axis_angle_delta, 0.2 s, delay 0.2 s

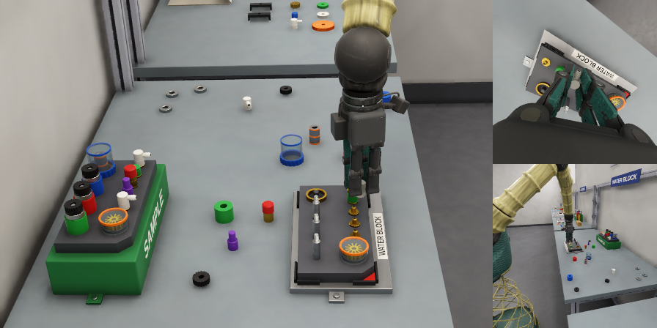R 694 -57 954, -1 0 -100, 24 97 0, 15. Camera 1275 919 1684, -31 -80 -52, -92 39 -5

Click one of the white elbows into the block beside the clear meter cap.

position: 4.3 5.6 -0.8; rotation: 0.00 -0.05 -1.00 12.3; gripper: 0.7
